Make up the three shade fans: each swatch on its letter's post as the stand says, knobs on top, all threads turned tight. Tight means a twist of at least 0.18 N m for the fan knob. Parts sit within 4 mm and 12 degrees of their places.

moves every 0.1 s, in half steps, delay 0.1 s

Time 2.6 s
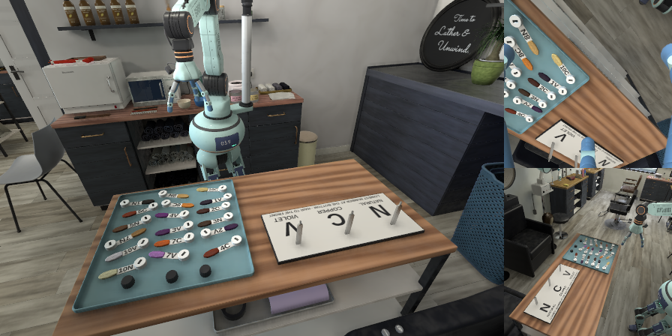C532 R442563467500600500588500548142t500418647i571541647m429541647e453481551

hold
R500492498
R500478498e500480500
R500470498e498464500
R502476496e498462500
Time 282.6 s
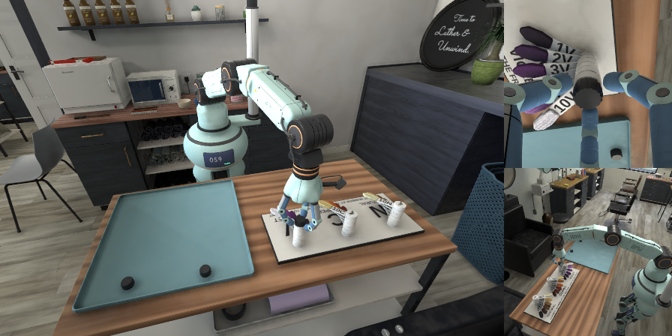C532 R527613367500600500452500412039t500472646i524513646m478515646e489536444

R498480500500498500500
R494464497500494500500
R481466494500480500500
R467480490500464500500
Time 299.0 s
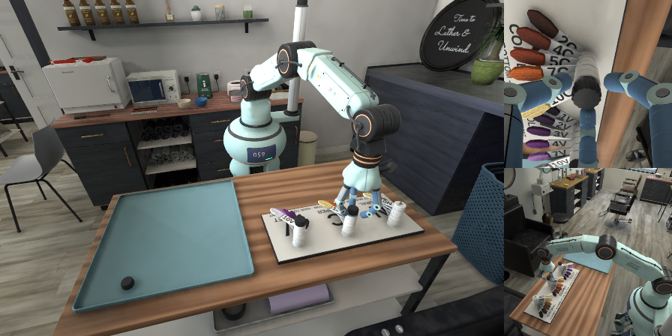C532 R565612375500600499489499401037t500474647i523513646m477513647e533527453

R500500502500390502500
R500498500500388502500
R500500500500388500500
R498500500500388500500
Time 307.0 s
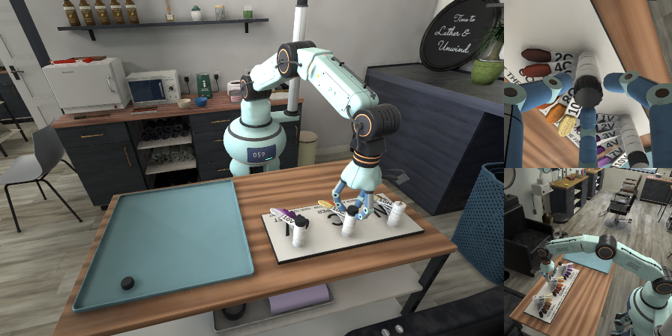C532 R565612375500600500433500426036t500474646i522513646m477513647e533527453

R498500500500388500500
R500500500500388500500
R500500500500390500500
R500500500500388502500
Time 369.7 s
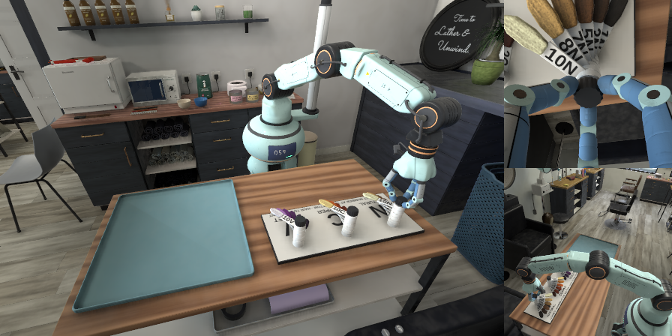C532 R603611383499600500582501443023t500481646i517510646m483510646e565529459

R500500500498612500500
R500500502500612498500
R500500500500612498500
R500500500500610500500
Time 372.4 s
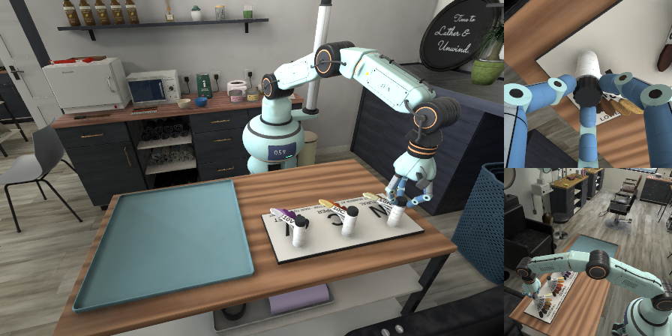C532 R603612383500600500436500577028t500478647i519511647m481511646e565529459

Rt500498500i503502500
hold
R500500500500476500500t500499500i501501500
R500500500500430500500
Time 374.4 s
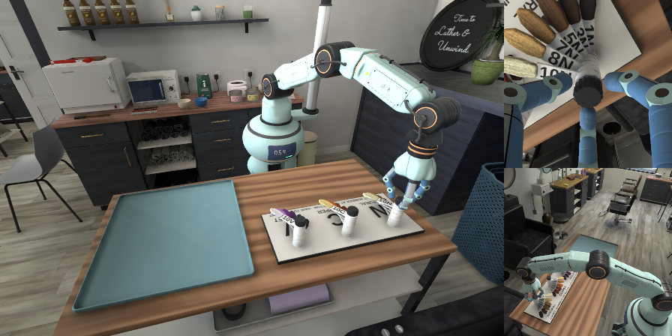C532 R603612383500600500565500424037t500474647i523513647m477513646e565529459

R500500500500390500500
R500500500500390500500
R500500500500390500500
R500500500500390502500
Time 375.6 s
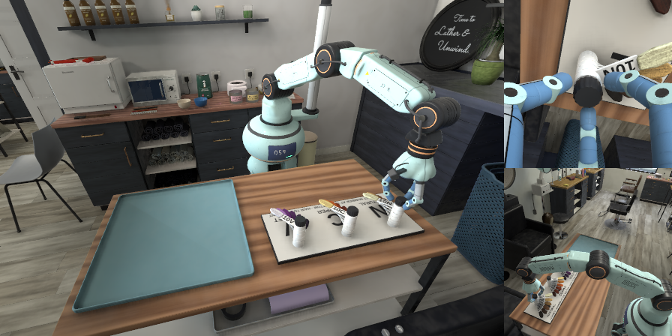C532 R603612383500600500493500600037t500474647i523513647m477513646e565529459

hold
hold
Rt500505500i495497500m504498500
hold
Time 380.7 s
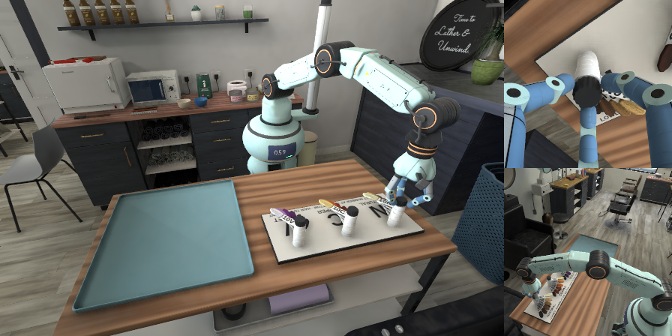C532 R603612383500600500436500577033t500475647i521512647m479512646e565529459

R500500500500494500500
R500500500500454500500
R500500500500412500500
R500500500500392500500
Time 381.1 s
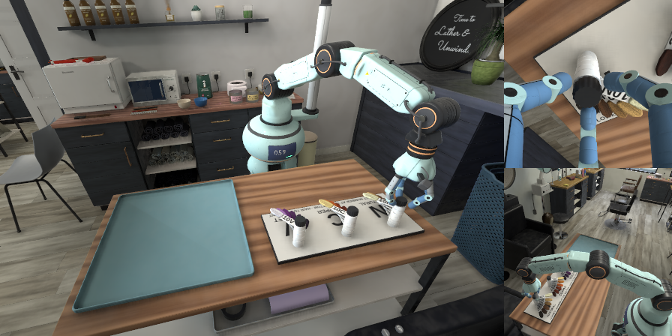C532 R603612383500600500426500567037t500473647i523513647m478513646e565529459

R500500500500390500500
R500500500500390500500
R500500500500388500500
R500500500500386500500
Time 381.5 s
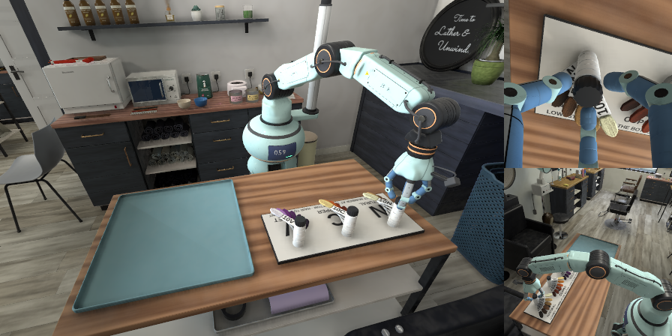C532 R603612383500600500400500493037t500473647i523513647m478513646e565528459

R500500500500390500500
R500500500500388500500
R500500500500390500500
R500500500500390502500
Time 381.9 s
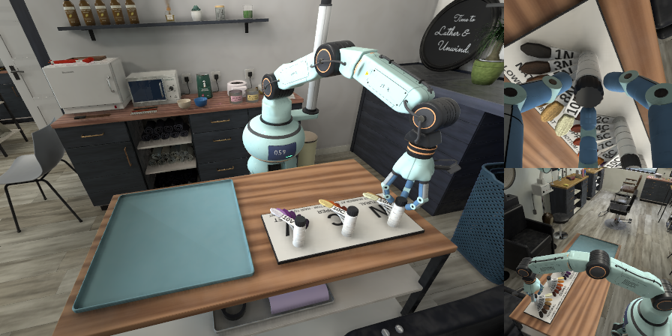C532 R603612384500600500439500421037t500473647i523513647m478513646e565528459

R500498498500388502500
R500500500502388500500
R500500500502390500500
R500500500500388500500
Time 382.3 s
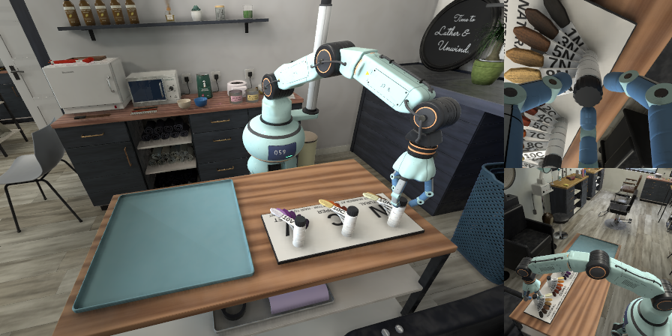C532 R603612383500600500518500402037t500473647i523513647m478513646e565529459

R500500500500388500500
R500500500500390500500
R500500500500390500500
R500500500500388500500
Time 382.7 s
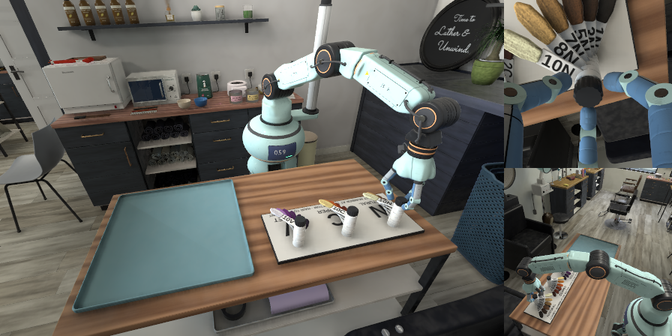C532 R603612383500600500585500447037t500473647i523513647m478513646e565529459

R500500500500388502500
R500500500500390502500
R500500500500390500500
R500502500500390500500
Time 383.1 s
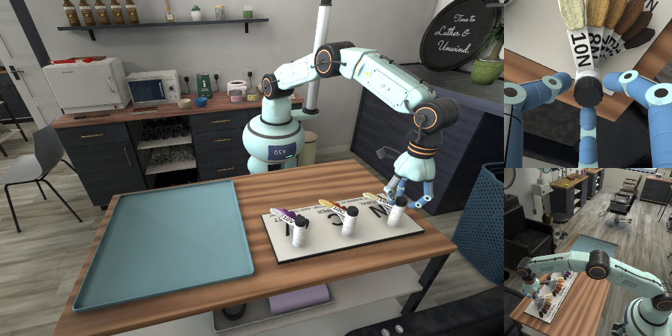C532 R603612383499600500596501528037t500473647i523513647m478513646e565529459

R500500500500388500500
R500500502500388500500
R500500500500388500500
R500500500500390500500
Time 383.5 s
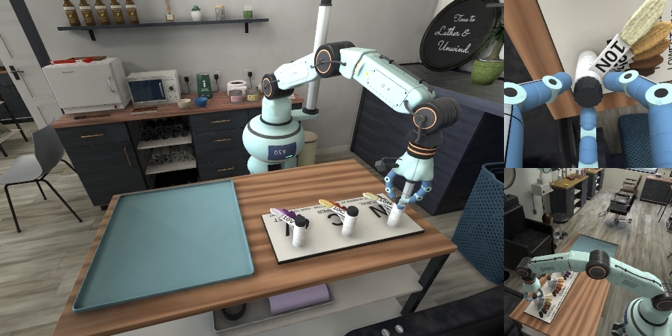C532 R603612383500600500544500590037t500473647i523513647m478513646e565529459

R500500500500396500500
R500500500500436500500
R500500500500478500500
hold
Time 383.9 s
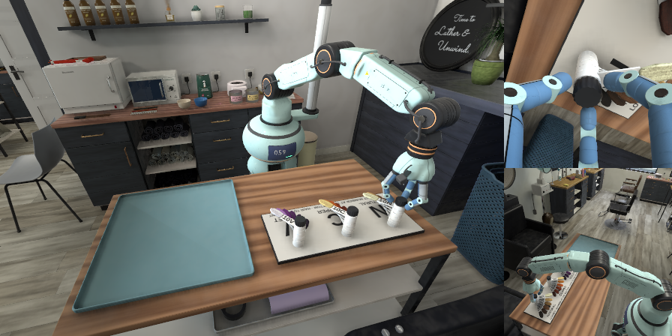C532 R603612383500600500477500597037t500473647i523513647m478513646e565529459

hold
Rt500506500i495497500m503498501
hold
Ri495497500m504497501
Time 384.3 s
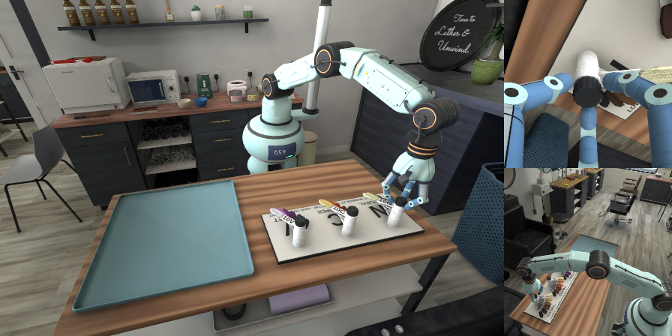C532 R603612383500600500475500597033t500476647i521512647m479513647e565529459

Rt500506500i494497500m505497500
Rt500501499i497498499m506497499
Rt500502499m503498499
Rt500506497i492495496m508495496
Rt500511495i487492493m513493493
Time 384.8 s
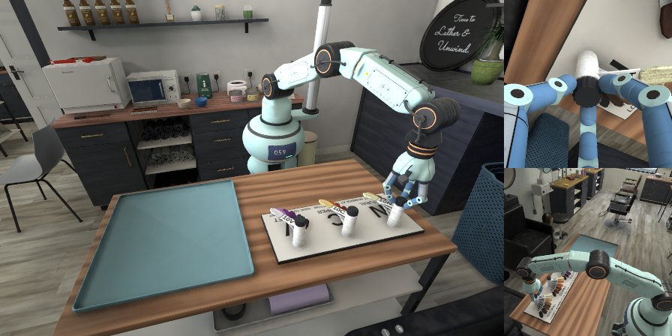C532 R603612383500600500475500597026t500479647i518510647m482510648e565529459

R500500500500508500500t500510496m512493494
R500500500500546500500i488493494
R500500500500588500500
R500498500500608500500t500510496i487494494
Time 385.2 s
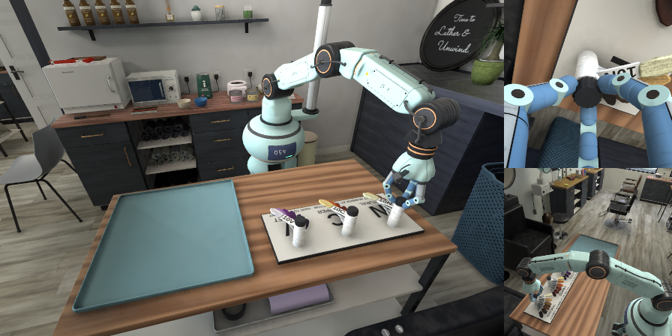C532 R603612383500600500499500600024t500480646i517509647m483510647e565529459

R500498500500610500500t500511496i486493493m513492493
R500500500500610500500t500512495i484492492m514491492
R500500500500612500500t500512495m515490492
R500500500500612500500i483491491
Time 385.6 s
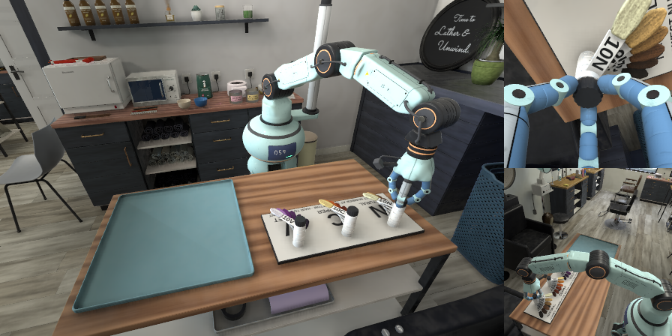C532 R603612383500600500573500568023t500480646i517509647m483510647e565529459

R500500500500612500500
R500498500500612500500
R500498500500612500500
R500500500500612500500
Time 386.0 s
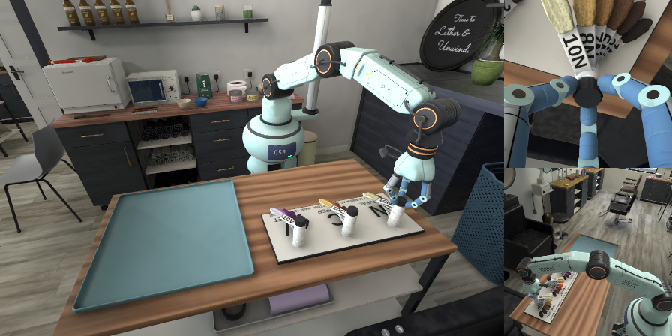C532 R603612383500600500600500491023t500480646i517509647m483510647e565529459

R500500500500610500500
R500498500500610500500
R500500500500610500500
R500500500500612500500
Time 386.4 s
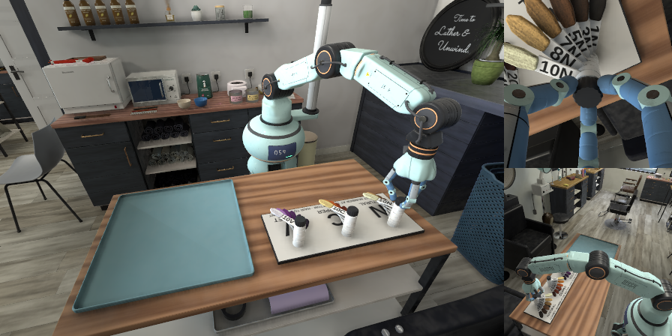C532 R603612383499600500561501420023t500480646i517509647m483510647e565529459

R500498500498612500500
R500500500498612500500i483492491m514489492
R500500500500610498500
R500498500500612498500
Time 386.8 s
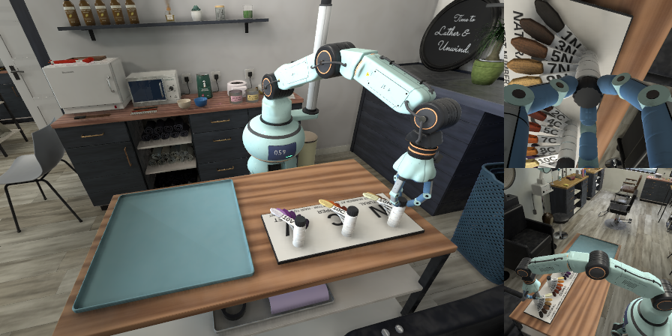C532 R603612383499600500482500402023t500480646i517509647m483510647e565529459

R500498500500612500500
R500500500500610500500
R500500500500614500500
R500498500500610500500
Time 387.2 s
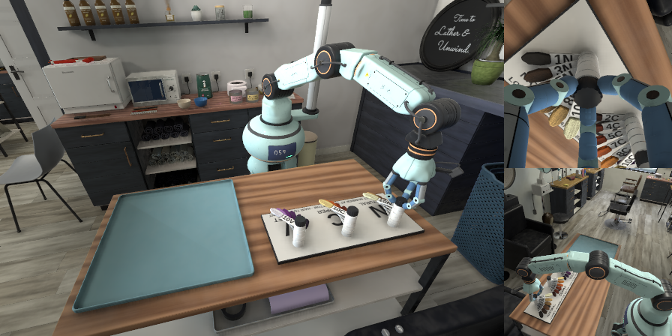C532 R603612383500600500415500448023t500480646i517509647m483510647e565529459

R500498500500610502500
R500500500498612502500
R500500500498612500500
R500498502500612500500
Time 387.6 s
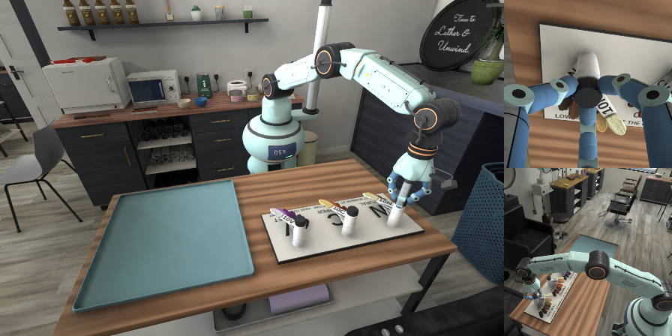C532 R603612383499600500404499528023t500480646i517510647m483510647e565529459

R500498500500604500500
R500500500500564500500
R500498500500524500500
Rt500511495i486492493m512491493
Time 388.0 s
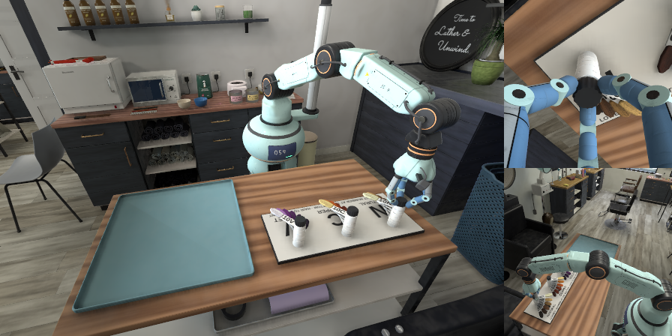C532 R603612383500600500437500577023t500480646i517510647m483510647e565529459

Rt500509497i489494495m510493495
hold
Rt500509496
Ri488493494
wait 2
Rt500505498i494496497m505496497
Rt500500501i499500500m501500500
Rt500498500i502501500m498501500
Rt500496500i504502500m497502500
Rt500494499i506503499m495503499
hold
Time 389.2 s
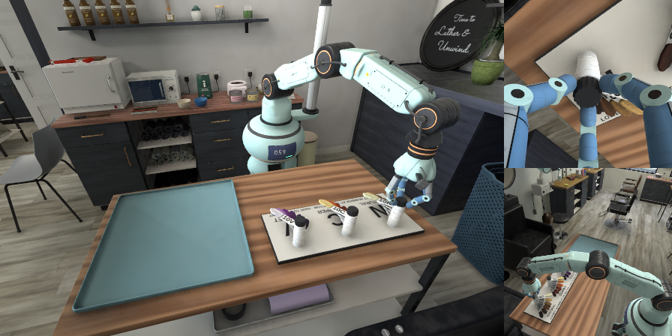C532 R603612383500600500437499578028t500478647i519511647m481511647e565529459

Rt500498500i502502500m498501500
hold
R500500500500474500500
R500500500500430500500
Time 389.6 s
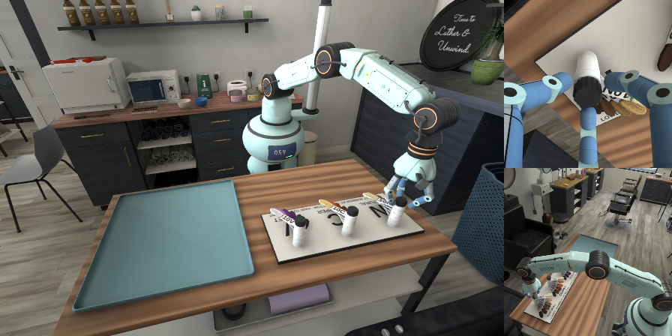C532 R603612383500600500437499578037t500474647i523514647m477513647e565529459

R500500500500400500500
R500500500500390500500
R500500500500388500500
R500500500500388500500
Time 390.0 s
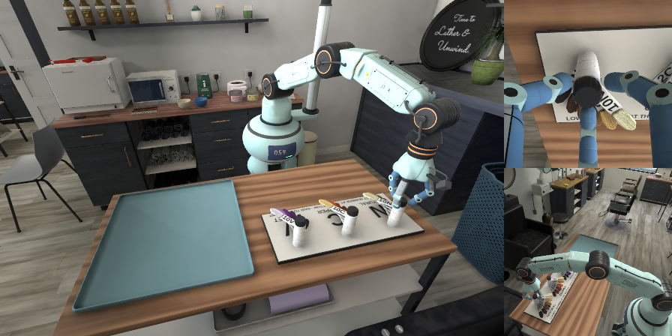C532 R603612383499600500403499524037t500474647i523514647m477513647e565529459

R500500500500386500500
R500498500500388500500
R500498500502390500500
R500500500502390500500
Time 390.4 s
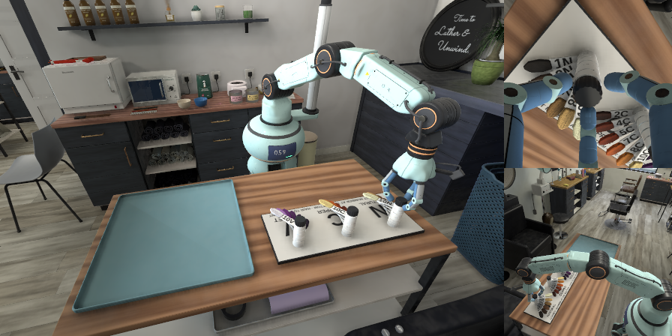C532 R603612383500600500417499444037t500474647i523514647m477513647e565529459

R500502500500386500500
R500500500500386500500
R500500502500390500500
R502500500500390500500
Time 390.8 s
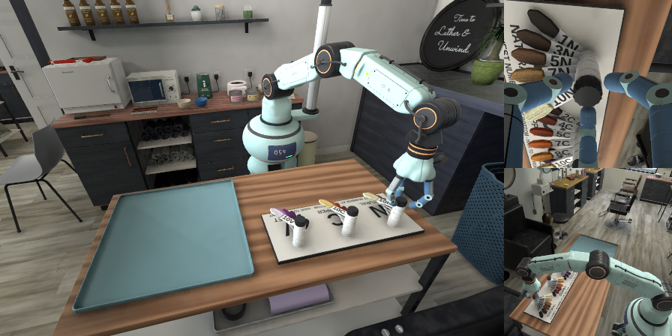C532 R603612383500600500487500401037t500474647i523514647m477513647e565529459

R500500500500390500500
R500500500500388500500
R500500500500388500500
R500500500500390502500
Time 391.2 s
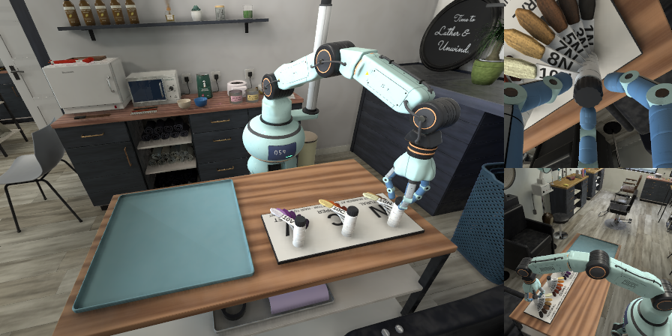C532 R603612383500600500565500424037t500474647i523514647m477513647e565529459

R500500500500388502500
R500500500502390500500
R500500500502388500500
R500500500500388500500
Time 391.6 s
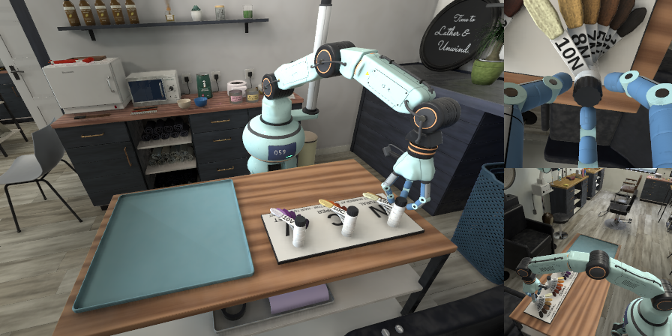C532 R603612383500600500600500496037t500474647i523514647m477513647e565529459

R500500500500390500500
R500500500500390500500
R500500500500388500500
R500500500500388500500
